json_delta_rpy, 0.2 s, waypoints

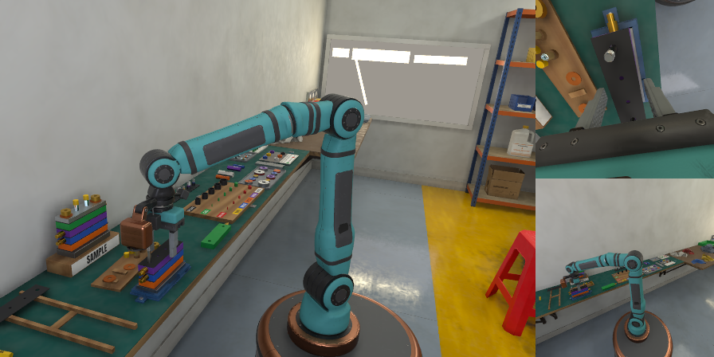R 592 227 896, 0 0 -100, -92 39 0, 56. Base. Camera 435 1218 1442, -11 -94 -32, -99 9 6

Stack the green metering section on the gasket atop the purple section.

{"arm": {"position": {"x": -6.6, "y": -12.1, "z": 12.5}}, "base": {"forward": -0.1, "left": -0.1, "turn_left": 0.0}}
